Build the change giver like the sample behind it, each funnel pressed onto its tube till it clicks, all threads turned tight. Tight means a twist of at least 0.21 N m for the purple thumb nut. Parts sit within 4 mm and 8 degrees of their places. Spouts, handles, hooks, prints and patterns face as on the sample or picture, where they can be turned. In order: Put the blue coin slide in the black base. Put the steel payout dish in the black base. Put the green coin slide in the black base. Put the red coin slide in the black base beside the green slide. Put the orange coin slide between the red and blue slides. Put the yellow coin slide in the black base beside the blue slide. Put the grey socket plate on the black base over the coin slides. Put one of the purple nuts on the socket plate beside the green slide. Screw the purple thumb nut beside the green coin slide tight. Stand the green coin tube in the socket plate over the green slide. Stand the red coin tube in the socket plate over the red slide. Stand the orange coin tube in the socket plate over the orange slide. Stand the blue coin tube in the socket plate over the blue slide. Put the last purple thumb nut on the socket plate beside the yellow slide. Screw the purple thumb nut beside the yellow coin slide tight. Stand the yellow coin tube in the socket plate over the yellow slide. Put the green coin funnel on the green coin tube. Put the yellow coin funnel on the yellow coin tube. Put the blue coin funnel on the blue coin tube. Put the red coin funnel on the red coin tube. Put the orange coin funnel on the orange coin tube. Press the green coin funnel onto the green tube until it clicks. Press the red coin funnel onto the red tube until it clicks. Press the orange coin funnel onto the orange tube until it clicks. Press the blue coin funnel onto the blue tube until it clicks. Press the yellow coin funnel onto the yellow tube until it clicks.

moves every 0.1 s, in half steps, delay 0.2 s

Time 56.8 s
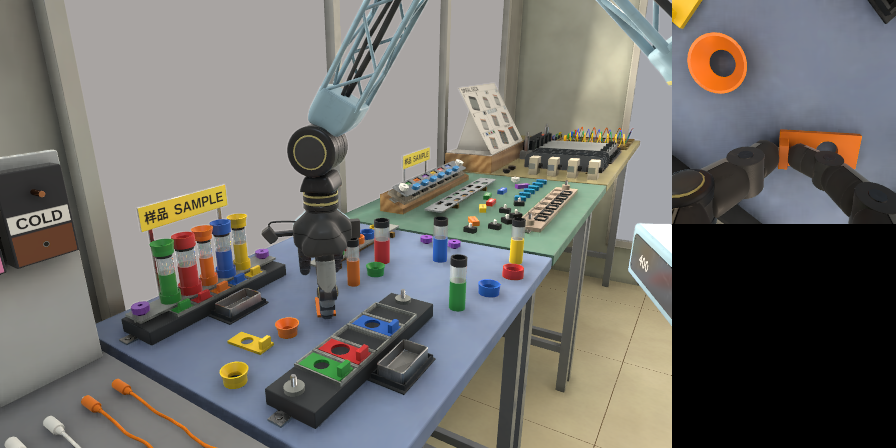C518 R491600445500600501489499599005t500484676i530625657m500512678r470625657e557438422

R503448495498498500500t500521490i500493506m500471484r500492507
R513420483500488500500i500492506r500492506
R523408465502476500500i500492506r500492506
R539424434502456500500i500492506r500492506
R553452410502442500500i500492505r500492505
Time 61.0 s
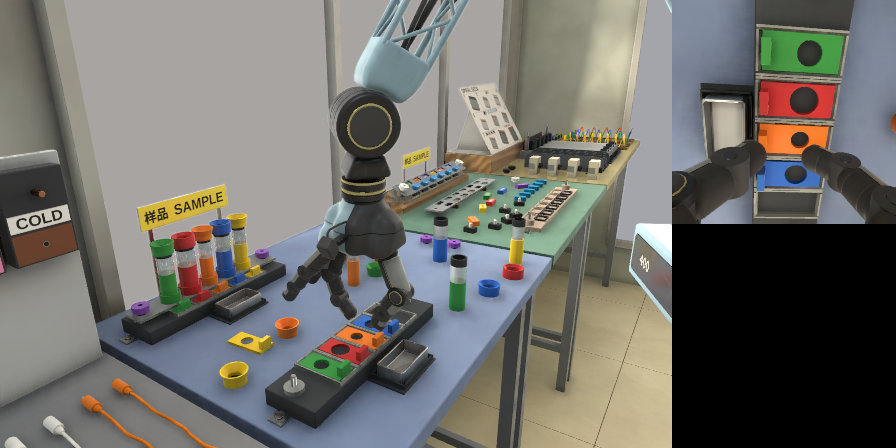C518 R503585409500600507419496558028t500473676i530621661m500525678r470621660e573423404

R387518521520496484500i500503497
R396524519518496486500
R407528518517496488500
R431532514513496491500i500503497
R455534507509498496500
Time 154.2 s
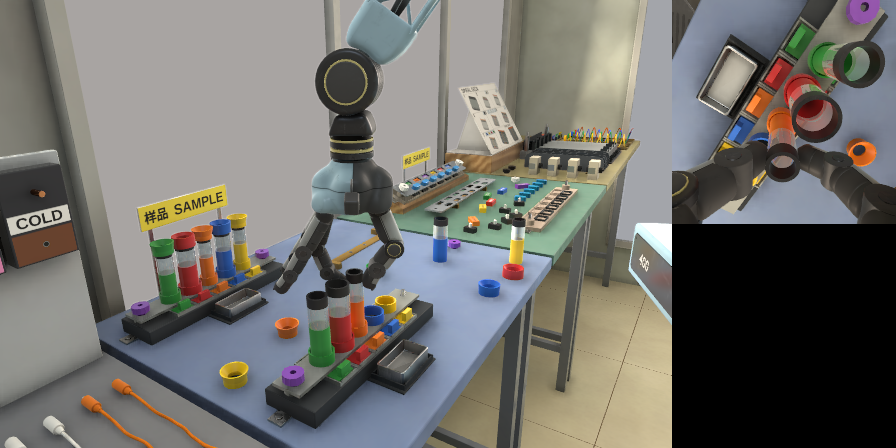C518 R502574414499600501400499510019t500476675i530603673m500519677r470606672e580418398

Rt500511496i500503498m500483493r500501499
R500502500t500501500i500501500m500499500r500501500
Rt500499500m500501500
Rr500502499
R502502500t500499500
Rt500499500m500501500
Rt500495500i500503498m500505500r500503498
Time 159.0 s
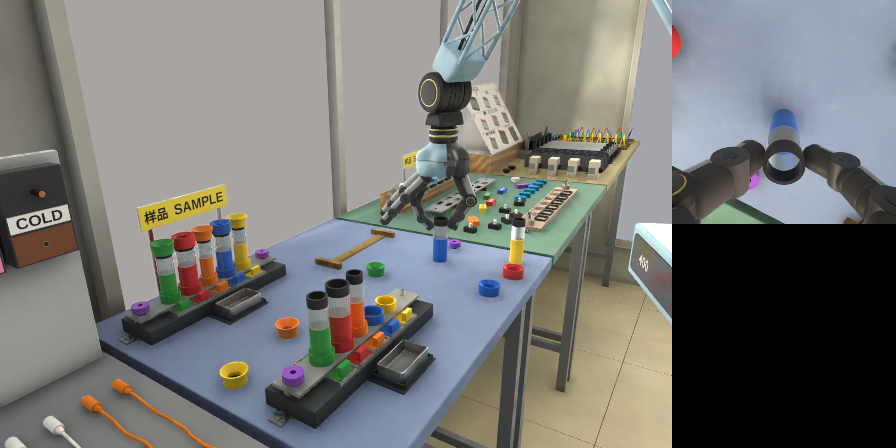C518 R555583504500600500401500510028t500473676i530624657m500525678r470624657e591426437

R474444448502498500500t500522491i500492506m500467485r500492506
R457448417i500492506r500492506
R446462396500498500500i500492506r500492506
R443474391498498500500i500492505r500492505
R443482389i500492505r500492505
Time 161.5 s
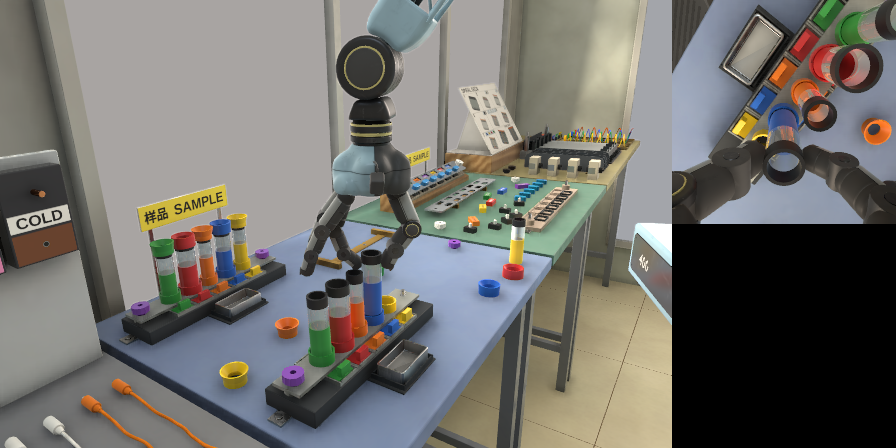C518 R510570422499600500400499505025t500475675i530597676m500523677r470595676e587416399

R500522500
R500518500
hold
hold
Rt500516495i500499500m500474490
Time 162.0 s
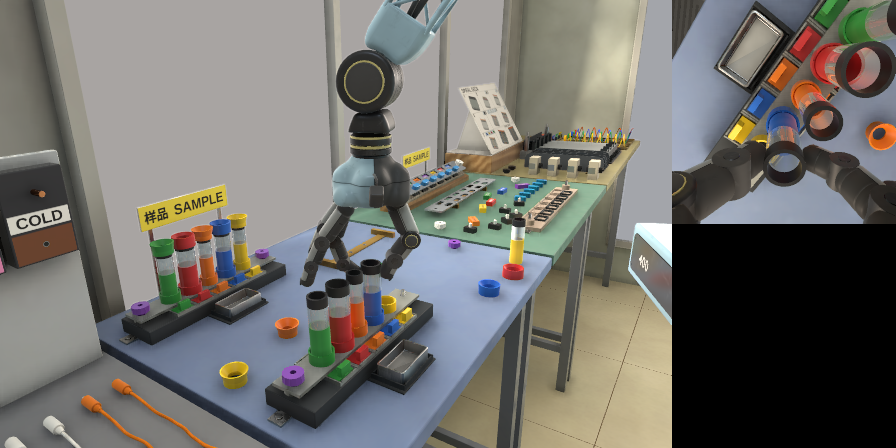C518 R510574423499600500400499505025t500475675i530597676m500523677r470595676e584417400

R500502500t500505498m500491497
Rt500499500i500501500m500500501
Ri500501500m500501500
Rt500499500
Rm500500499
Rt500497500m500502500
R500498500t500492500i500509495m500507500r500510495
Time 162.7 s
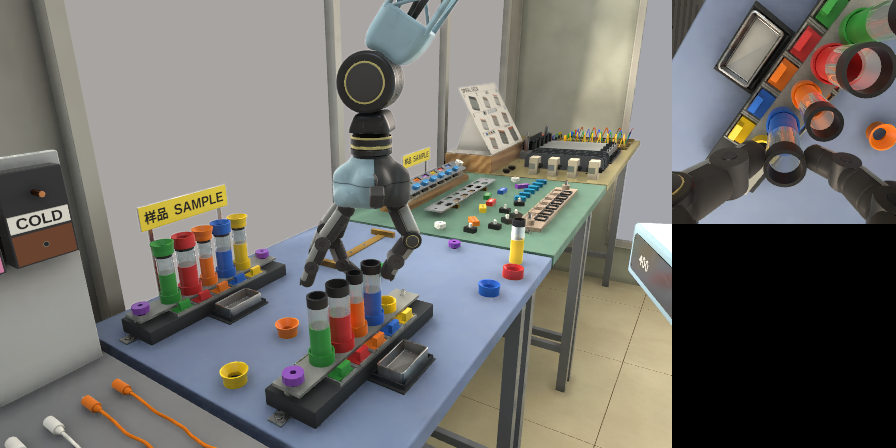C518 R510574423499600500400499505029t500473675i530597676m500526678r470595676e584417400

R500488500t500488500i500515491m500511500r500517491
R501474502t500492501i500520487m500508501r500520488
R504458507i500518487r500516489
R512452519i500513490r500514489
R528462552i500508493r500510492
R547480586499498498500i500505496
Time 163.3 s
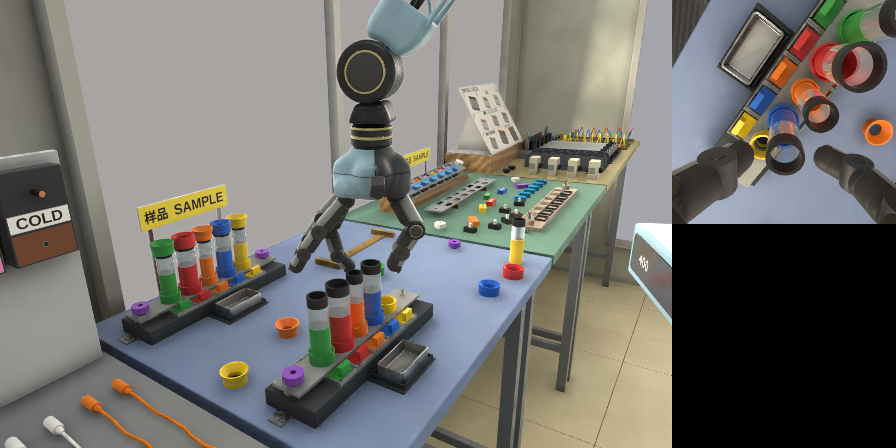C518 R510570423498600500400498505049t500463675i530616664m500535678r470614666e587416399

R558502607r500504497
R561518612500498498500
R559526610
R559528610502498499500
R559528612500498498500
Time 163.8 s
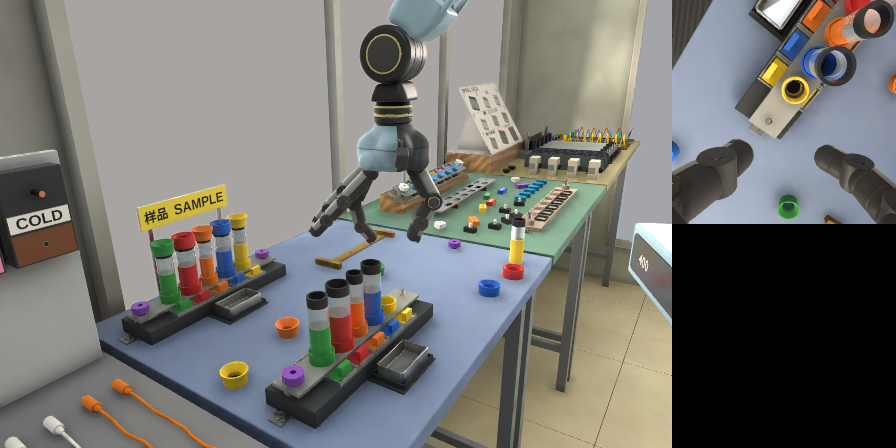C518 R520565441499600499400499504049t500463676i530625657m500536678r470624657e594414404

R559528610
R559528610502498500500
R559528610502498500500
R559526610502498499500
R557526609500498498500
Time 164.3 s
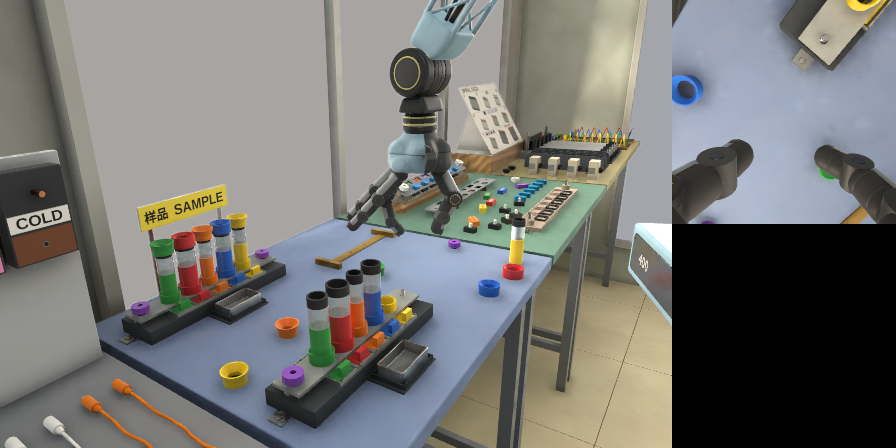C518 R536572468500600499400500502049t500463676i530625657m500536678r470625657e593417416

R560528608
R559528610502498500500
R557528609502498500500
R556530605502498499500
R552536596502498499500
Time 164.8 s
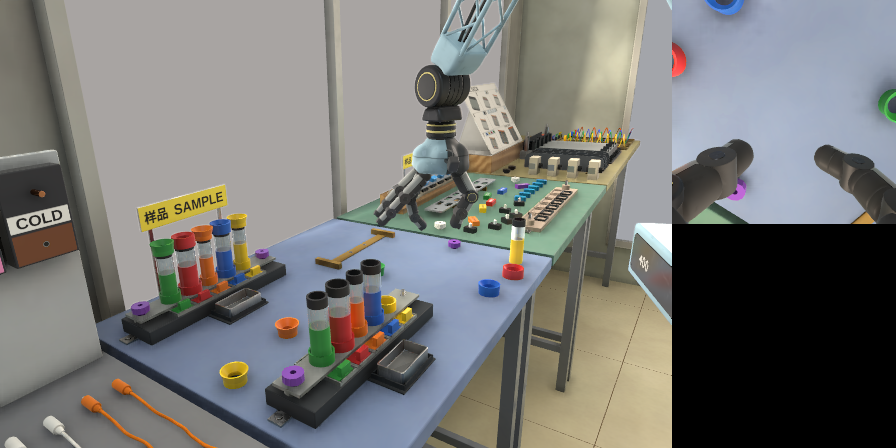C518 R553580499500600499400500499049t500463676i530625657m500536678r470625657e593424434

R545540583
R533544560502498500500
R520544536
R507530514
R501512504
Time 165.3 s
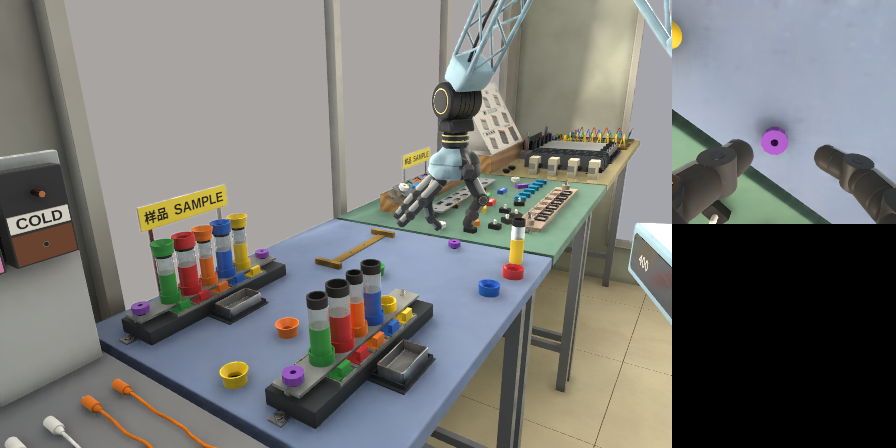C518 R566590521500600499400500498049t500463676i530625657m500536678r470625657e594432451

hold
hold
R502508500t500503500m500496500
R504518499t500505500m500494500
R504526499
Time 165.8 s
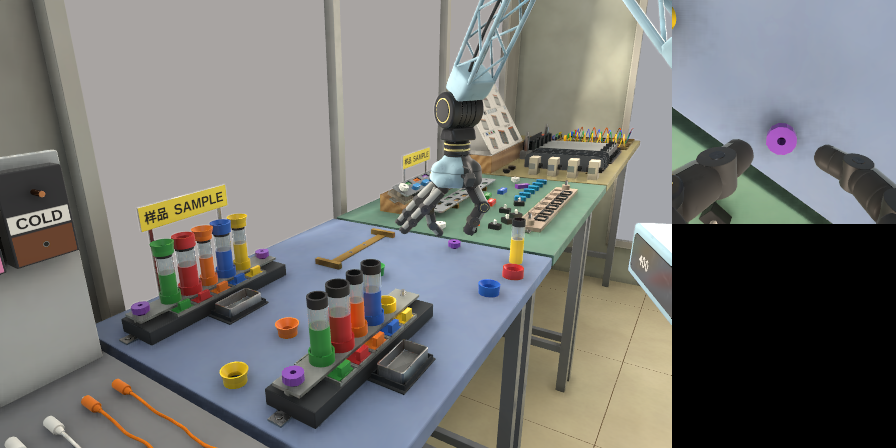C518 R567594523500600500400500497049t500463676i530625657m500536678r470625657e594435454

R500528500t500505500m500494500
R500524500t500505500m500494500
R500520500t500505500m500494500
R500510500t500505500m500494500
Rt500505500m500494500
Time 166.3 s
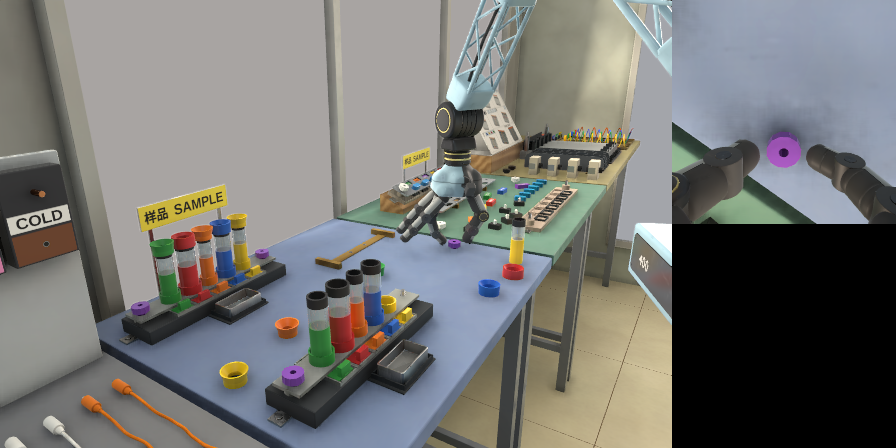C518 R568600523500600500400500497036t500468676i530625657m500528678r470625657e593438457

Rt500505500m500494500
Rt500501500m500498499
Rt500506498i500498502m500488495r500497503
R500496498t500513495i500495505m500477490r500493506
R496478491t500519493i500491508m500471487r500493506
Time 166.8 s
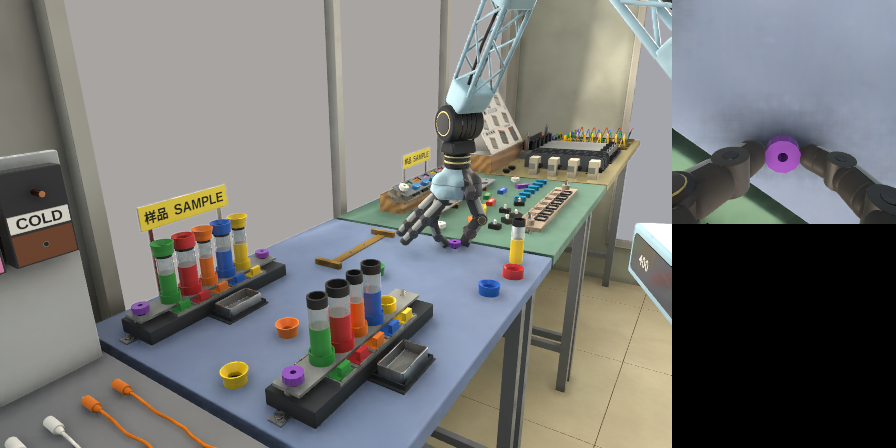C518 R568601523500600500400500497026t500473676i530625657m500523679r470625657e592438458

R491458479i500491507r500493506
R475448451500498500500t500519493i500492506m500472488r500492506
R460452420498496500500i500492506r500492506
R449464399i500492505r500492506
R447474392500496498500i500492505r500492505
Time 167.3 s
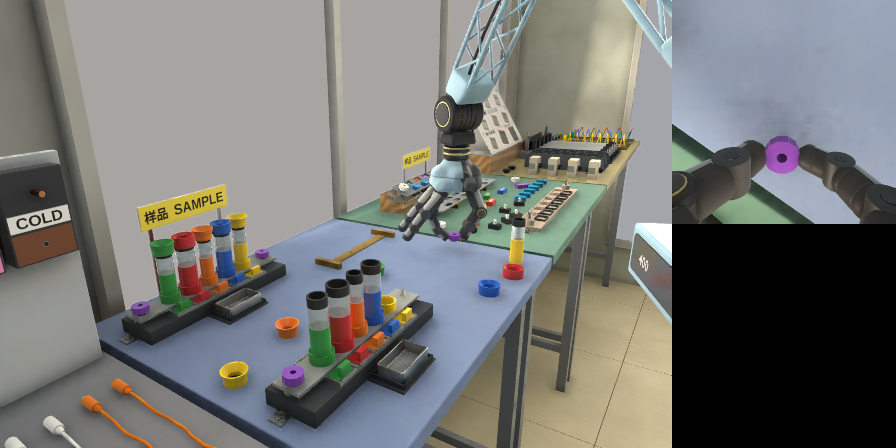C518 R566596520500600500400500497023t500474675i530616665m500520677r470618663e593434452

R447484390500494500500
R445486389498494500500i500494504r500497502
R447486392498496500500i500494503r500496502
R445486391498496500500
R445486389498496500500
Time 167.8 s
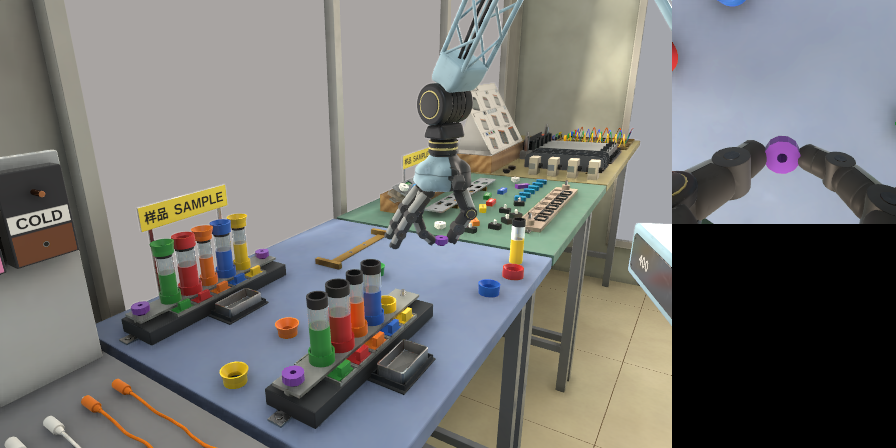C518 R551588492500600500400500493023t500474675i530605672m500521677r470606671e590425434

R445486389498496500500i500497501r500497501
R447488392498494501500i500496502r500496502
R448490394
R451494399500496500500i500496501r500496502
R453502406500496500500
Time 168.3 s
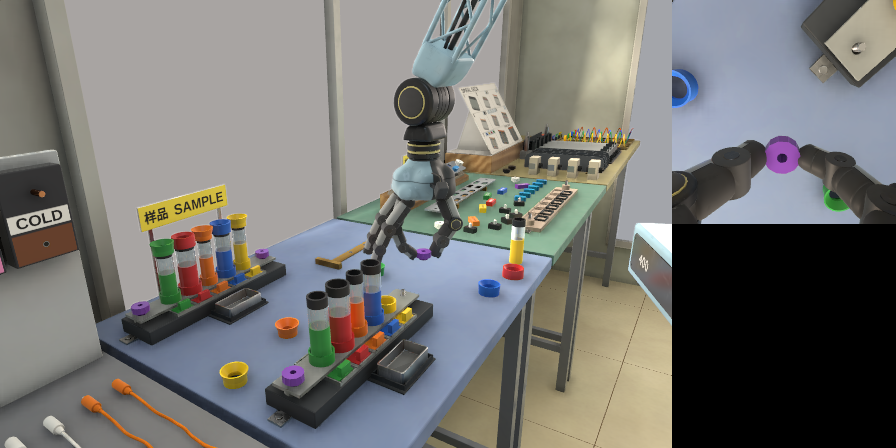C518 R537584464501600500401501489023t500474675i530598675m500521677r470600674e587420419

R464516429
R476528455498498501500
R489522479r500498501
R496510493
hold
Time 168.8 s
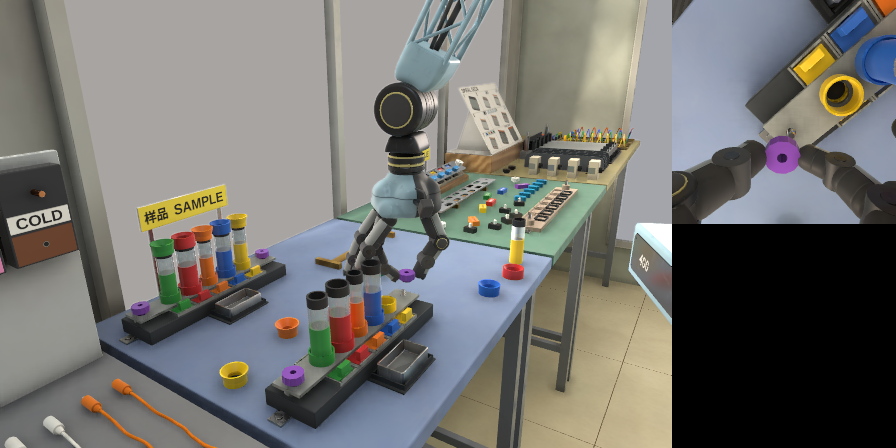C518 R526586444501600500401501486023t500474675i530594676m500521677r470597676e582420411

hold
hold
hold
R498502501
R494506500
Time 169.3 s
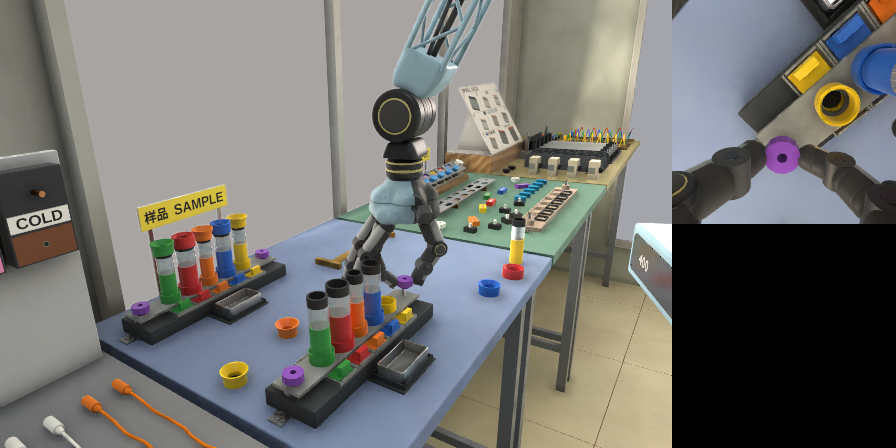C518 R525588443500600500401500486023t500474675i530594676m500521677r470595676e581421412

R494510500
R498512500
R502514500
R502514500
hold
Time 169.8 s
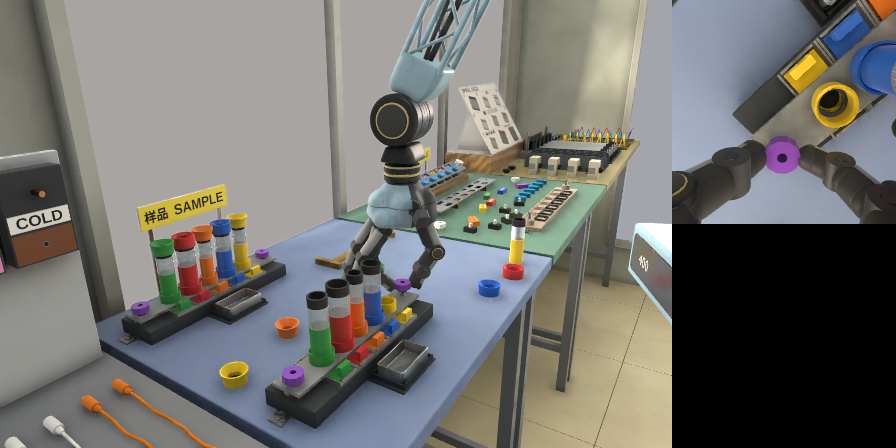C518 R525590444500600500401500486023t500474675i530594676m500521677r470595676e579422413

hold
R500504500500528500500
R502502499500560500500
R502502499500588498500
R502504499500604498500
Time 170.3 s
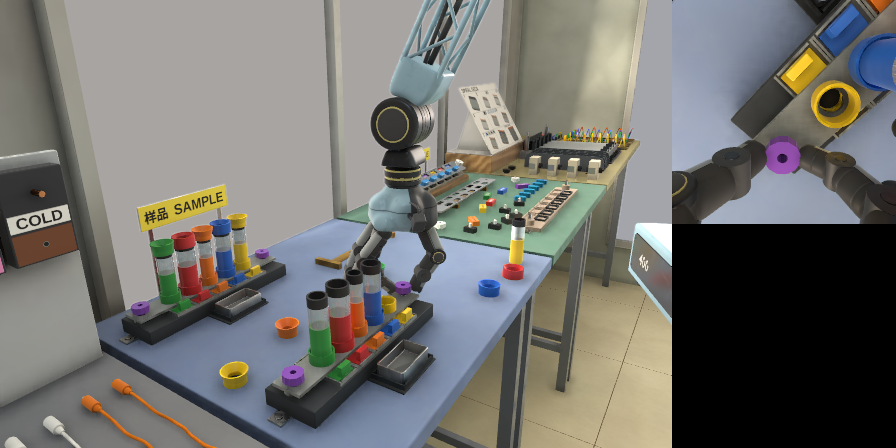C518 R525591443500600500400500498022t500475675i530594676m500521677r470595676e577422413

R502504499500614500500
R502502499500616500500
R502504499500614500500
R500504498500612498500
R500504498500610498500
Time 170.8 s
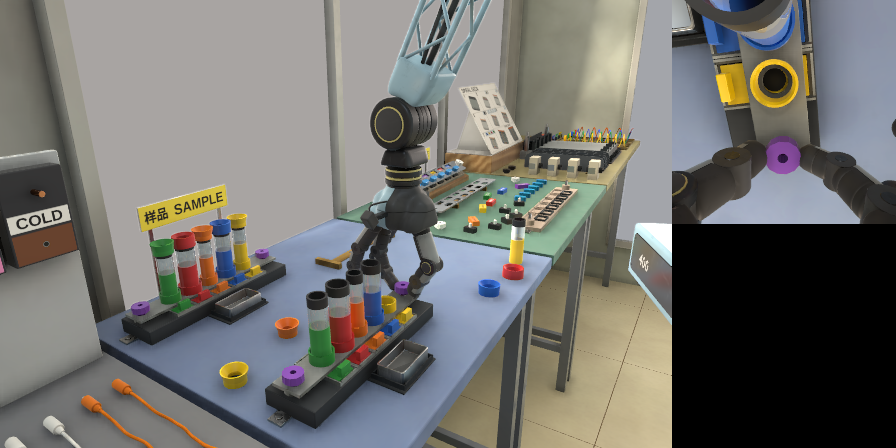C518 R525591444500600500431500572022t500475675i530594676m500521678r470595676e573423405

R500504498500610500500
R500504498500610500500
R500504498500610500500
R500504498500610500500
R500504498500610500500
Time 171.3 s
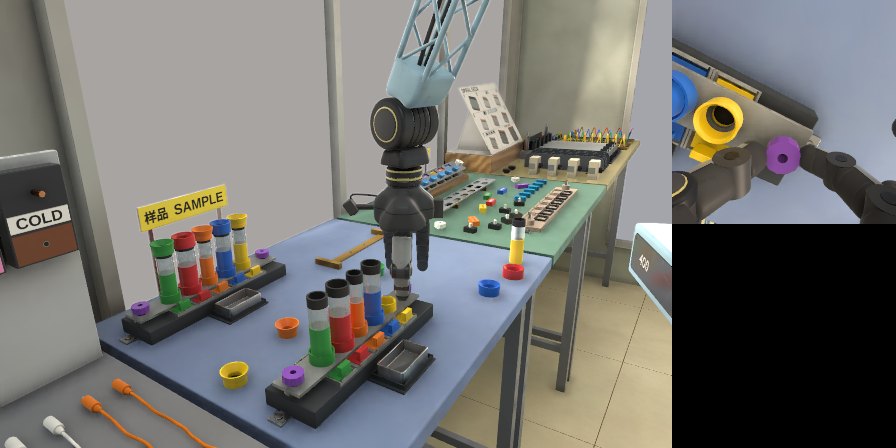C518 R525591444500600500530500595022t500475675i530594676m500521678r470595676e567424395

R500506498500610500500
R500506498499610498500
R500506500500610498500
R500506500500598500500
R500504500500582500500
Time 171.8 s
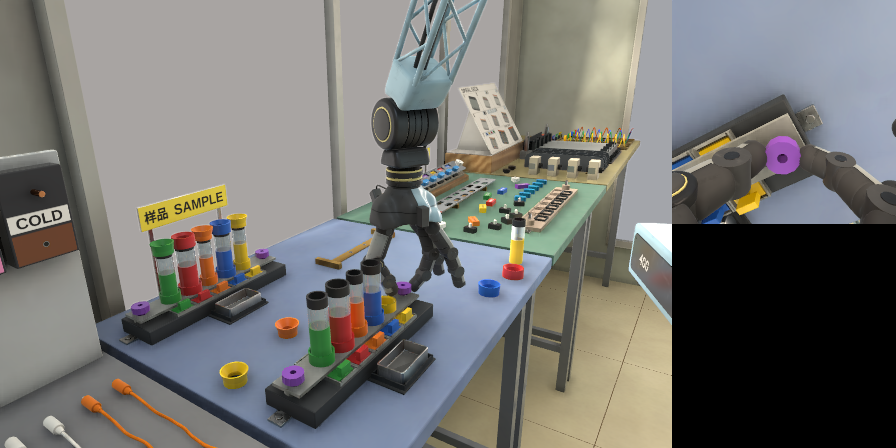C518 R525591443500600500595500530022t500475675i530594676m500521677r470595676e561428384

R500506500500552500500
R500506500500524498500
hold
hold
R500500502500502500500t500516494m500476491
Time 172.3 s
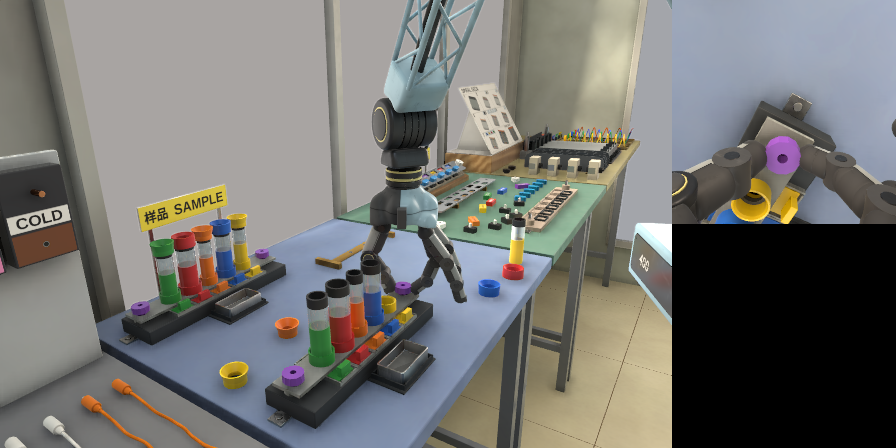C518 R525591443501600500598500481022t500475675i530594676m500521677r470595676e556432376

R500496502502506500500t500507498m500490497
Rt500499500m500499500
R500498502m500500499
Rt500499500
R500498502500496502500t500499500m500500499
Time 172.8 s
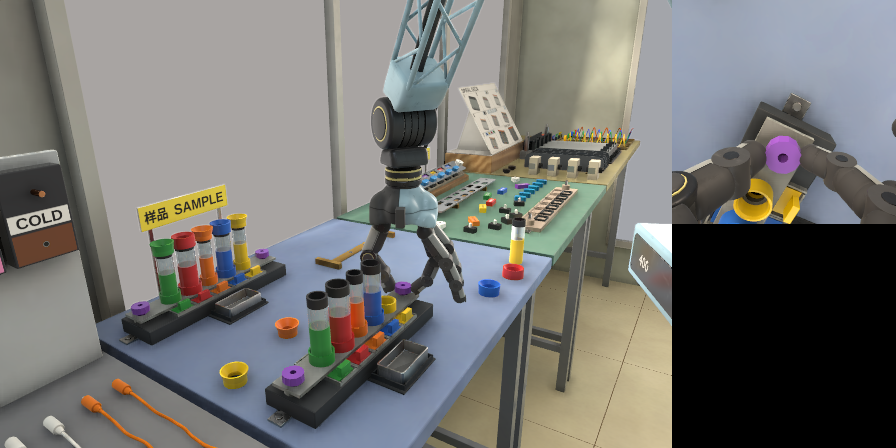C518 R525590443501600501598500478025t500474676i530594676m500522678r470595676e556432375

R500498502500470502500t500498500i500504498m500502500r500504498
R500498502500438500500t500496500m500504500
R500496502500412500500
R499494498500398500500t500498500i500505498m500503500r500505498
R500494500500392500500i500515492r500515491
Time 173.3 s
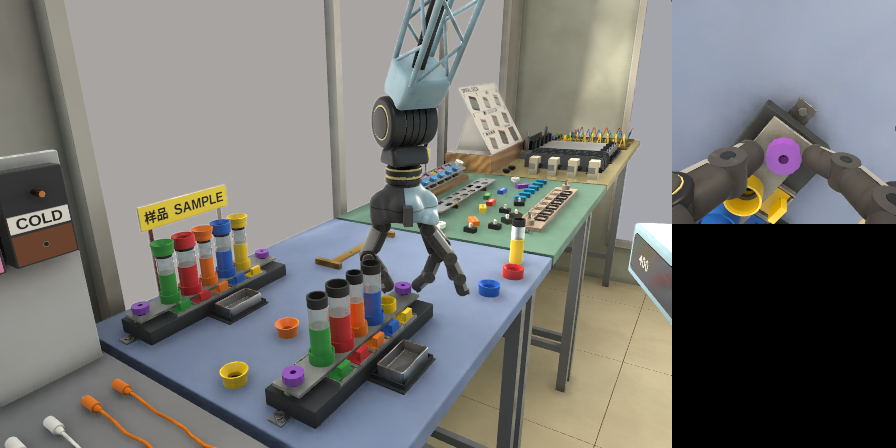C518 R525590444500600501600500507032t500471676i530597675m500526678r470598675e558430379

R500498500500390500500i500517491r500516490
R500500500500392500500i500516490r500518487
R500498500500392500500i500513491r500513490
R500498500500392500500i500510492r500510492
R500500500500392500500i500507494
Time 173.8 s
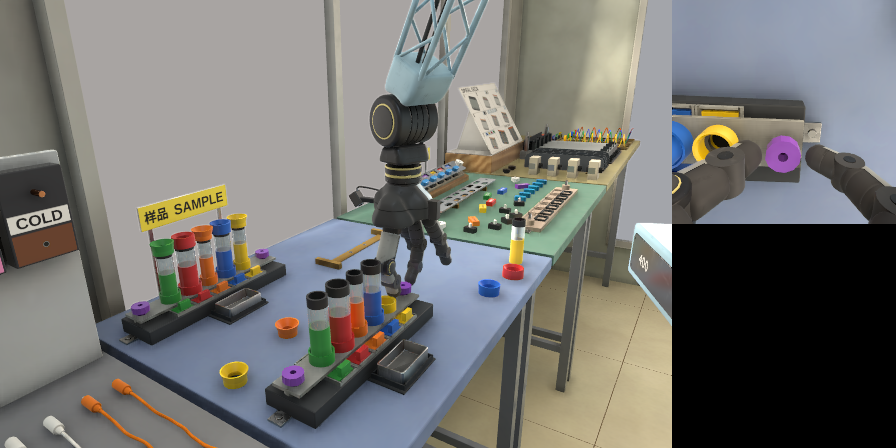C518 R525589444500600501552499585035t500470676i530615665m500528678r470617664e566425390

R500500500500392500500
R500498500500392500500i500502498r500501499
R500498500500392500500
R500500500500392498500i500501499
R500500500500392498500
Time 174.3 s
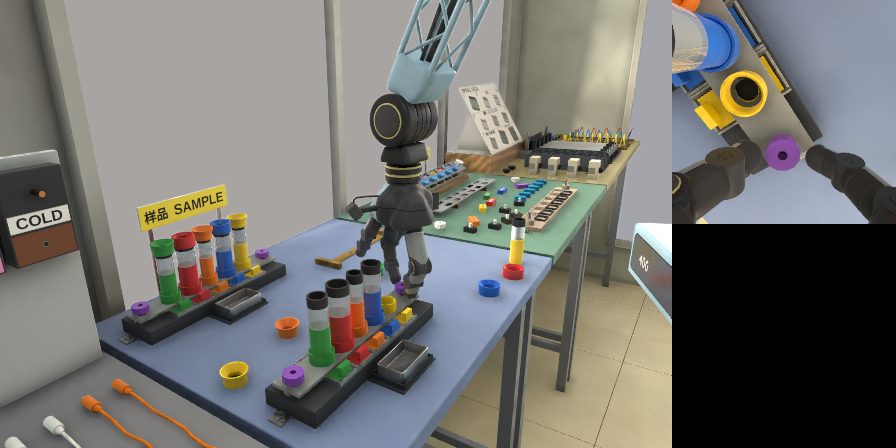C518 R525589444500600501460499591035t500470676i530624658m500528678r470624657e572423400

R500502500500392500500
R500504500498394500500
R502504500498402500500
R500504500500416500500
R500502500500444500500
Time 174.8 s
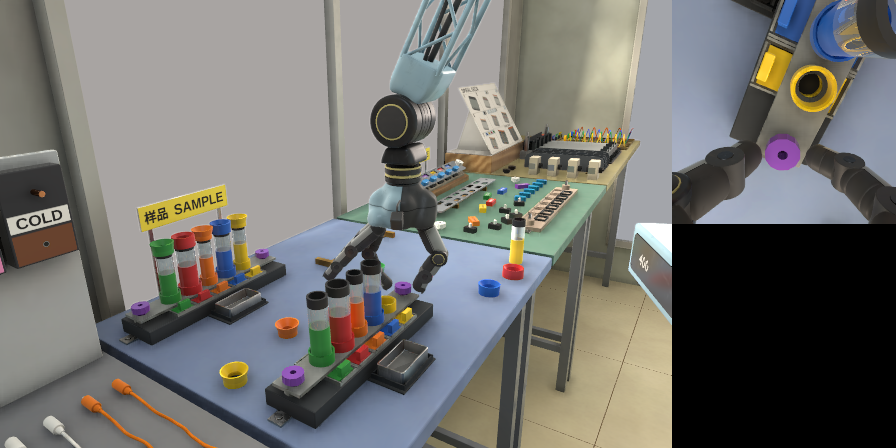C518 R525590443500600500402500520035t500470676i530624657m500528678r470625657e577422409

R500502500500474500500
hold
hold
hold
R500502500500504500500t500503500m500496500
R502504499500506500500t500507500m500495500
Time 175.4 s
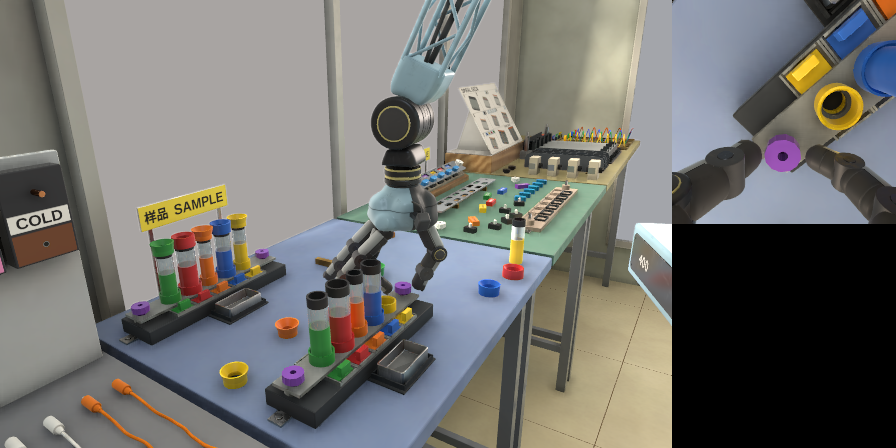C518 R525590444500600500401500486035t500470676i530624657m500528678r470625657e578422413

R502504499500506500500t500509500
R502500499500506500500t500504500m500495500
R500500500500526500500m500496499
R500500500500552500500t500506497i500495504m500486495r500495504e485502478
R500502500498580500500t500512495i500493506m500478491r500493506
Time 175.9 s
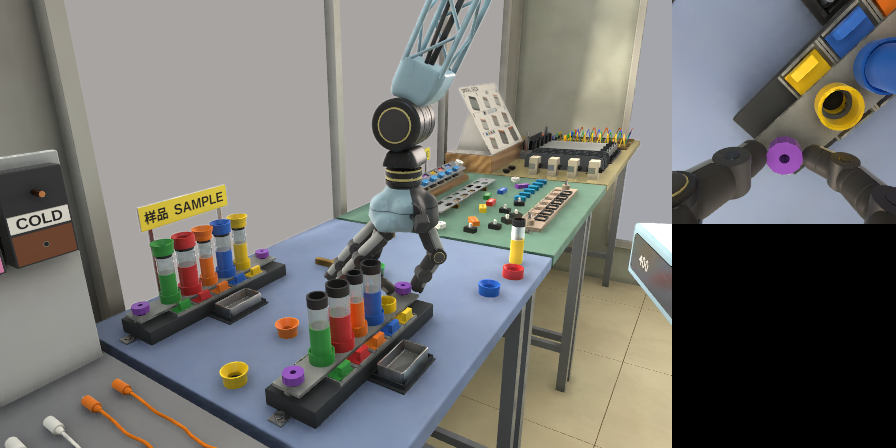C518 R525591443500600500401500490027t500475676i530624657m500525678r470625657e578422413

R500500500500598500500t500514495i500493506m500476491r500493506
R500500500500608500500t500515495i500492506r500492506
R500500498500612500500t500514495i500492506r500492506
R500500500500612500500i500492506r500492506
R500500500500612498500i500492505r500492505
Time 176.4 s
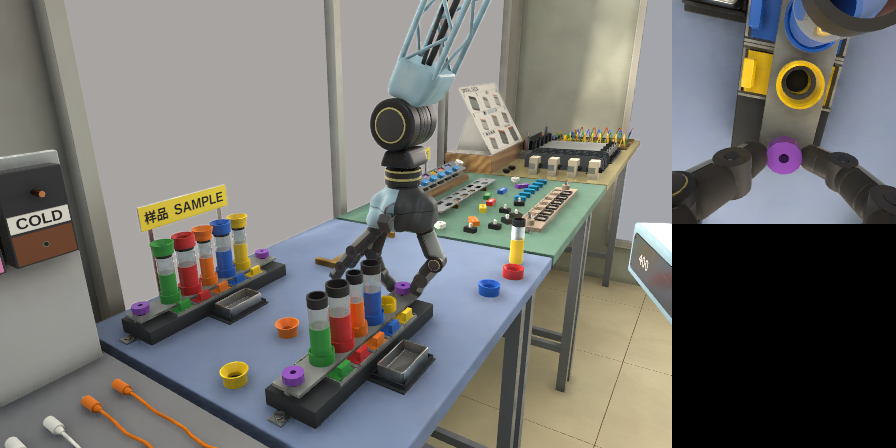C518 R525591443500600500417500556024t500475675i530617663m500523677r470617663e573423406

R500500498500612498500i500492505r500492505
R500502500500610500500i500492505r500492505
R500500500500610500500i500492505r500492505
R500500500500608500500i500492504r500493504
R500502500500608500500
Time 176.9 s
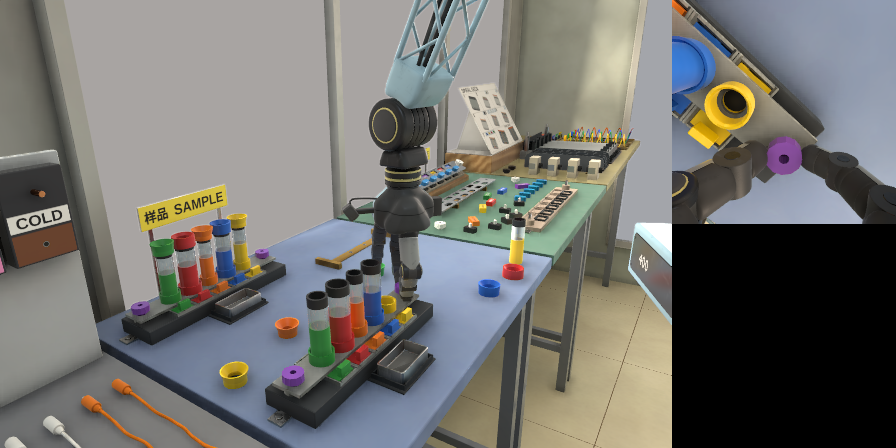C518 R525591443501600500502500600024t500475675i530605671m500523677r470605671e568424397

R502502500500608500500
R502502500500608498500i500496502
R500502500500608498500
R500502500500608498500e468524445
R502502500500596500500
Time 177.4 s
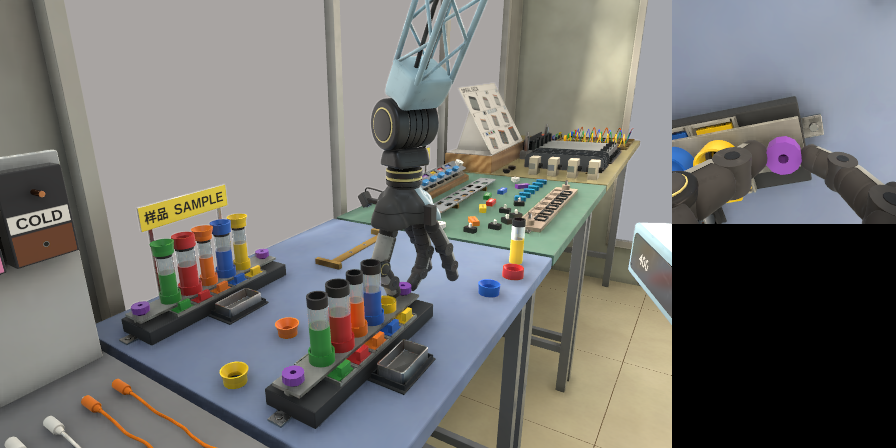C518 R525591443500600500583500555024t500475675i530597675m500522677r470599675e562427386

R502502500500580500500
R502502500500550500500
R502502500500522498500
hold
hold
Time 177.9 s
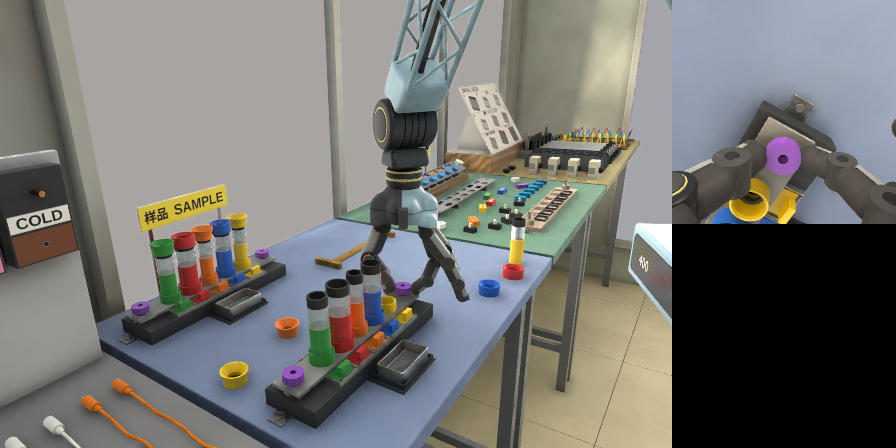C518 R525591443500600500598500482024t500475675i530594677m500522677r470599675e556432376

R500498502502502500500t500513496m500482493r500499500
R500496502502504500500t500505499m500492498
R500496502500504500500t500499500m500499500r500501500
Rm500501500r500501500
hold
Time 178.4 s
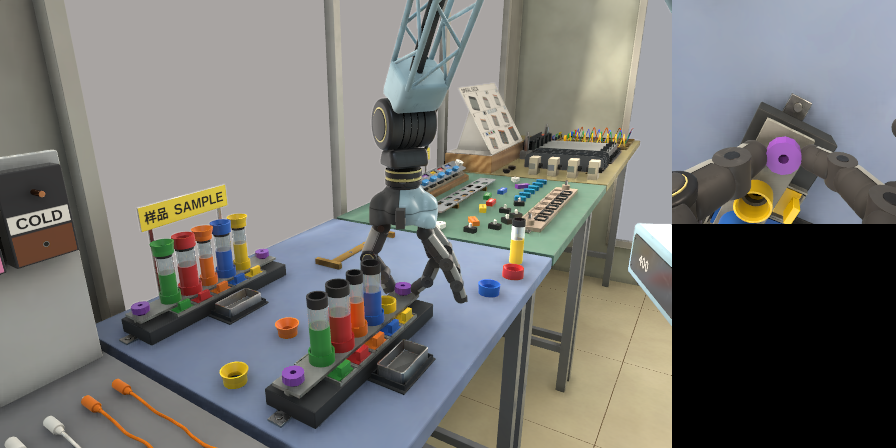C518 R525591443500600501598500479024t500475675i530594677m500523678r470597675e555432375

R500498500502494500500t500499499m500500499
R500498500500468500500t500498499m500501499
R500498500500438500500t500496499m500502499
R500496502500412500500t500497500
R500494500500398500500i500511494m500503500r500509494
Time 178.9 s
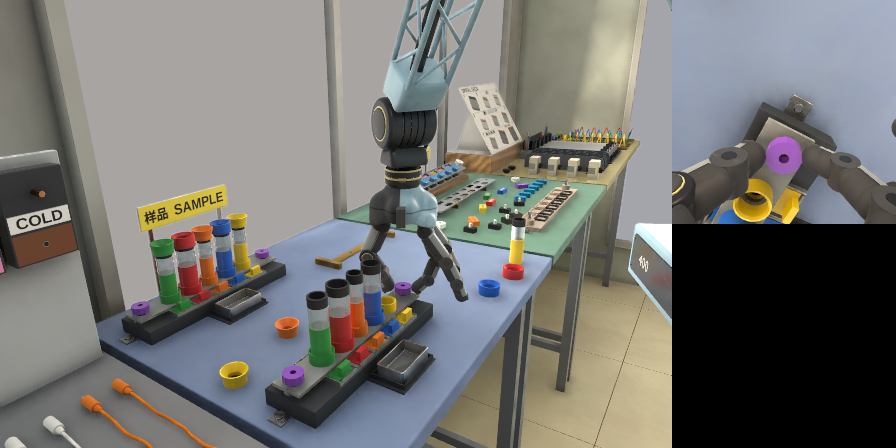C518 R525590443500600501599500486029t500472675i530594677m500525678r470599675e556432376

R500494498500392500500i500519490m500502501r500517489
R500498500500392500500i500520488m500502501r500520487
R500498500498392500500t500500501i500516489r500516489
R500498500498392500500i500511491r500510492
R500498500500392500500t500500501i500513490r500506495
